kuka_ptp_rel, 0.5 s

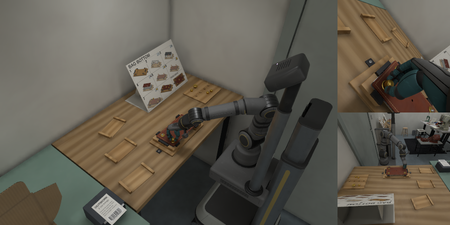R joints 22 -16 65 113 -10 45 45, 357 272 58, -1 0 -100, 99 12 -1, 9, tips 12 28 104, 20 50 106, 5 49 105. Torso joints 342. Base. Camera -179 1008 1006, 46 -60 -65, -79 -62 1

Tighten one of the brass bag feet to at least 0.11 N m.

PTP_REL {A1 40.40, A2 -21.05, A3 27.66, A4 -26.45, A5 14.78, A6 37.26, A7 35.95}
GRIP(0.0)
